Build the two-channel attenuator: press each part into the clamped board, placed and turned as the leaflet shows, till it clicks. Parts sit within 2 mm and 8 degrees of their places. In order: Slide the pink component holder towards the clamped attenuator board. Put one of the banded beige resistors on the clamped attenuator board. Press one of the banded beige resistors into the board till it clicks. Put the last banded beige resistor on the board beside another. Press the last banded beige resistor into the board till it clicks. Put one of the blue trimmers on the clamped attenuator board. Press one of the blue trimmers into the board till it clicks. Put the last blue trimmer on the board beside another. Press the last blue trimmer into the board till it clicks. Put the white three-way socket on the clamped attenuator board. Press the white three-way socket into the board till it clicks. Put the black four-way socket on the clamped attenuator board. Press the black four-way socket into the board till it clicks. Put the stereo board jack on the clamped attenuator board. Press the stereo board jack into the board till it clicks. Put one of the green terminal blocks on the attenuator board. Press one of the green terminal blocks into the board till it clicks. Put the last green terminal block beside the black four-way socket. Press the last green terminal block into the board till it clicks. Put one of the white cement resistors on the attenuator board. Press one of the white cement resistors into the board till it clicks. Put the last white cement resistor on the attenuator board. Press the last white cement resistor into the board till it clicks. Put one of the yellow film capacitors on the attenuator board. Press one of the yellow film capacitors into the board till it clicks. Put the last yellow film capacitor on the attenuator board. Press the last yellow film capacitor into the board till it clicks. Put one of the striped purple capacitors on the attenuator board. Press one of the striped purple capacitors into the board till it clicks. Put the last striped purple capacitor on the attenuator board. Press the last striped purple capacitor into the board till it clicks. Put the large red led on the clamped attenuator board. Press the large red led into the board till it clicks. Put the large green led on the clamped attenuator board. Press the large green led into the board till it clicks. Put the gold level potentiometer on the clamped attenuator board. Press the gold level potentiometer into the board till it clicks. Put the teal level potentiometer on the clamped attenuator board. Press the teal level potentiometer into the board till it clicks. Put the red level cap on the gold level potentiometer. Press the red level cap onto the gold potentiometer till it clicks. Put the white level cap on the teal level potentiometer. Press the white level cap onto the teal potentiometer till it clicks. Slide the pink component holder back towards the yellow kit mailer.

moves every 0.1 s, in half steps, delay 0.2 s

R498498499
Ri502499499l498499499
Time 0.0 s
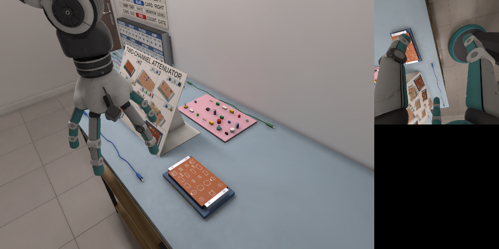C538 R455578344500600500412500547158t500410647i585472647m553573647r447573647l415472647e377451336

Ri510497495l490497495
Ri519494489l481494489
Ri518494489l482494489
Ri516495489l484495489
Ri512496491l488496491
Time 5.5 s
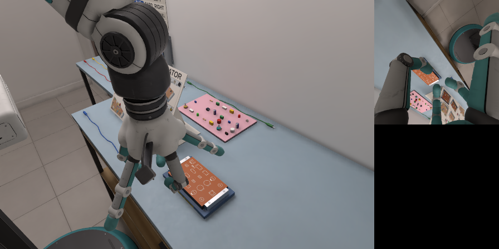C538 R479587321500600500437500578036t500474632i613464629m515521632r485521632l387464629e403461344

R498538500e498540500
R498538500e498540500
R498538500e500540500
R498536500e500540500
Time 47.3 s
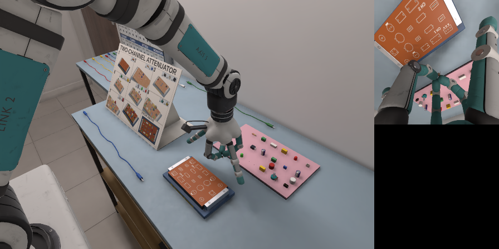C538 R508631377501600500579499561004t500490632i609464633m506508634r493508634l391464633e456497325

R436516483500500500500
R456522488
R476520493
R491516495
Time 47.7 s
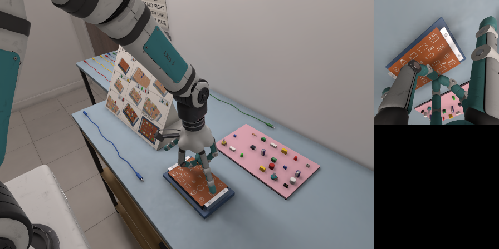C538 R493635373501600501579498561004t500490632i609464633m506508634r493508634l391464633e450494323

R499510497
hold
hold
hold
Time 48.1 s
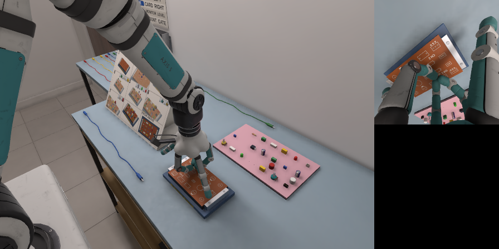C538 R492637373501600501579499561004t500490632i609464633m506508634r493508634l391464633e451494324

R501502498
R501506498499502502500
R500506500
R500504500499500502500
hold
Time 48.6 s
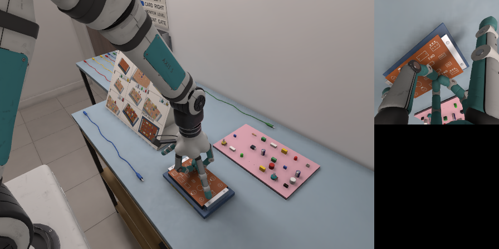C538 R492639373500600500580500560004t500490632i609464633m506508634r493508634l391464633e452495325

R499500497
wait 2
R501500498503500499500
R501500498505500496500
R500502496
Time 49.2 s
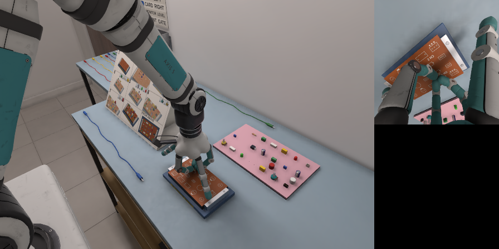C538 R492639374500600500580500561004t500490632i609464633m506508634r493508634l391464633e452496326

R499502497
R501504498
hold
R499502497
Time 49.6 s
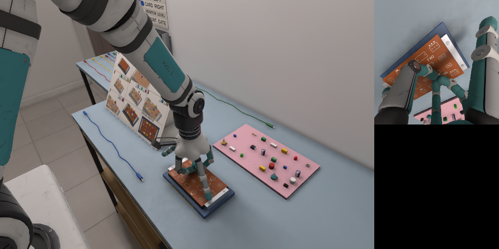C538 R492640373502600502580498561004t500491632i609464633m506508634r493508634l391464633e452496326

hold
hold
Rt500501500m499499499
Rr501500500
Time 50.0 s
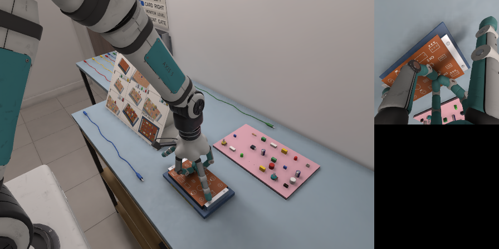C538 R492640373501600502580498561005t500490632i609464633m506508633r493508633l391464633e452496326

Rt500499500m500501500r500501500
Rr499501500
Rt500498500m501501500
Rt500498500m501501500r499501500
Rt500496500m502503500r498503500
Rt500498500i501500499r499502500l499500499
Ri502499498m501502499l498499498
Ri503499497r501501499l497499497
